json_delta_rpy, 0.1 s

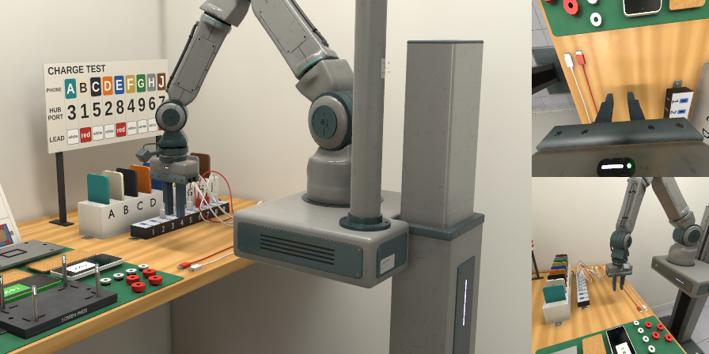R 471 67 102, 1 -1 -100, 100 3 1, 25. Base. Camera -658 1197 503, 59 -78 -20, -79 -61 0

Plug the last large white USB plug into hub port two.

{"arm": {"position": {"x": -19.0, "y": 11.8, "z": -2.1}, "rotation": {"roll": 4.8, "pitch": 0.4, "yaw": 0.3}}}
